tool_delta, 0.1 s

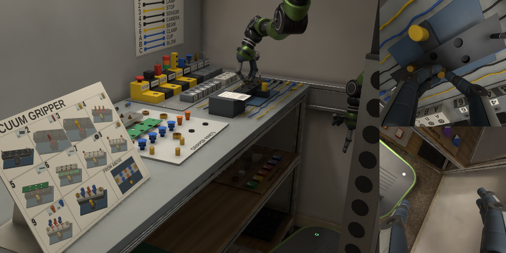R 668 719 1812, -14 87 48, -4 -49 87, 126, tips 0 -75 146, 12 74 147, -12 74 147. L 259 498 1941, 8 100 5, -90 9 -43, 5, tips 0 12 145, 12 -10 147, -12 -11 147. Base. Camera 1440, 0 35 94, 100 -1 0

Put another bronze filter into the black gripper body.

R500500500500500500500t500500500i500500500m500500500 L500500506500500500495t500492497i500505498m500506497 B500500500
